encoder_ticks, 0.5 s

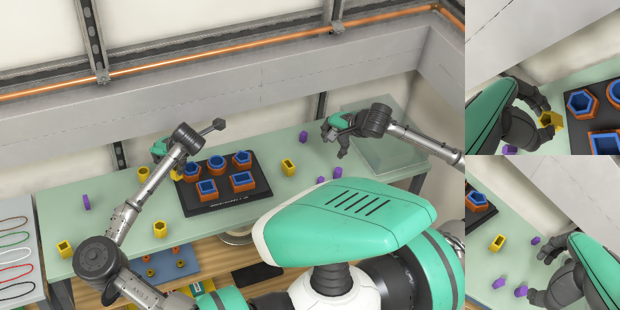R joints 103 74 -63 126 72 -84 47, 515 -250 975, 7 -3 -100, 100 4 7, 47, tips 15 16 124, 23 77 126, 6 78 126, -10 41 66, -21 39 60. L joints 105 40 -75 97 56 -92 68, 633 151 929, 0 0 -100, -96 -29 0, 20, tips 15 -28 124, 24 -63 126, 7 -63 126, -10 -43 56, -22 -42 51. Torso joints 133. Base. Camera -303 346 1975, 64 -24 -73, -36 -93 0
3220,2892,1335,3481,2867,1096,2582,47,15,16,124,23,77,126,6,78,126,-10,41,66,-21,39,60,3245,2501,1200,3150,2684,998,2825,20,15,-28,124,24,-63,126,7,-63,126,-10,-43,56,-22,-42,51,133,0,0,2048

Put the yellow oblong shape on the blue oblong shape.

3226,2878,1339,3476,2903,1047,2623,47,15,16,124,23,78,126,6,78,126,-10,41,65,-21,39,60,3245,2501,1200,3151,2684,998,2825,5,18,-56,114,21,-48,120,6,-48,119,-10,-44,56,-21,-41,52,133,0,0,2048
